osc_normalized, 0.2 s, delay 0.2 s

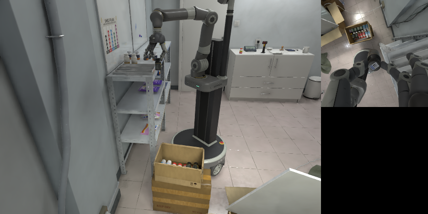R 480 -32 1247, 7 7 -99, 38 -93 -4, 29, tips 0 -28 176, 30 96 176, 0 25 178, -30 95 176. Base. Camera 1325 1140 1577, -53 -72 -46, -80 60 -3

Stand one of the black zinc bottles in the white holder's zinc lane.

[-0.013, -0.260, -0.009, 0.018, -0.007, -0.014, 0.81, 0.000, 0.000, 0.000, 0.000, 0.000, 0.000, 0.000, 0.000, 0.000, 0.000, 0.000, 0.000, 0.000, 0.000, 0.000]
